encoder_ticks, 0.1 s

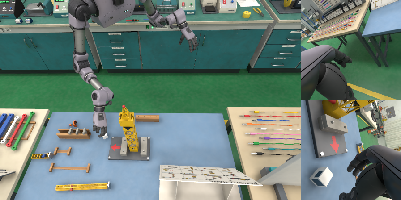R joints -3 20 90 -19 -58 15, 442 -506 809, -12 -49 -86, 97 -23 -1, 47, tips 15 16 124, 23 78 126, 5 78 125, -11 40 66, -27 37 59. L joints -11 28 138 19 -87 20, 396 329 968, 0 0 -100, -100 0 0, 96, tips 15 12 123, 26 -105 124, 5 -106 125, -16 -106 122, -40 -102 103. Torso joints 494. Base. Camera 1083 -616 1802, -48 40 -79, 68 74 -4
2011,2274,3075,1835,1383,2222,47,15,16,124,23,78,126,5,78,125,-11,40,66,-27,37,59,1927,2366,3615,2260,1063,2278,96,15,12,123,26,-105,124,5,-106,125,-16,-106,122,-40,-102,103,494,0,0,2048

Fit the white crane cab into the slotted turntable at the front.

2012,2269,3069,1830,1388,2223,47,15,16,124,24,78,126,5,78,125,-11,40,65,-27,37,59,1926,2367,3615,2261,1063,2279,96,15,12,123,26,-105,124,5,-106,125,-16,-106,122,-40,-102,103,494,0,0,2048
